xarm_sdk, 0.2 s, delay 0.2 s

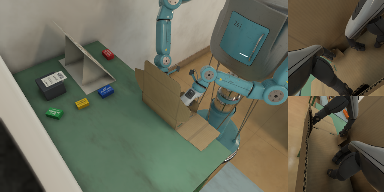R 484 -68 16, 0 -1 -100, 52 86 -1, 26, tips 16 24 123, 21 65 124, 5 65 124. L 454 45 50, -1 0 -100, -99 -14 1, 96, tips 17 15 122, 21 -106 124, 4 -106 126. Base. Camera 961 472 849, -37 -56 -74, -85 53 2
right.set_servo_cartesian([483.8, -68.4, 16.3, -179.6, 0.1, 148.8])
right.set_gripper_position(227)
right.move_thumb(16.3, 24.3, 123.4)
right.move_index(20.6, 64.7, 123.9)
right.move_middle(4.5, 65.2, 124.0)
left.set_servo_cartesian([454.3, 45.4, 49.6, 179.7, 0.1, -81.8])
left.set_gripper_position(850)
left.move_thumb(17.4, 15.1, 121.9)
left.move_index(21.1, -105.5, 124.3)
left.move_middle(4.3, -105.7, 125.6)
base.move(0.0, 0.0, 0.0)

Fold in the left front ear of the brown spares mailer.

right.set_servo_cartesian([481.2, -67.9, 1.2, -180.4, 0.1, 149.1])
right.set_gripper_position(97)
right.move_thumb(16.2, 32.5, 122.4)
right.move_index(21.2, 63.5, 124.1)
right.move_middle(4.5, 65.4, 124.1)
left.set_servo_cartesian([447.8, 100.3, 50.5, 182.1, 0.1, -83.2])
left.move_thumb(17.6, 13.7, 122.2)
left.move_index(21.1, -105.6, 124.5)
left.move_middle(4.3, -106.4, 125.5)
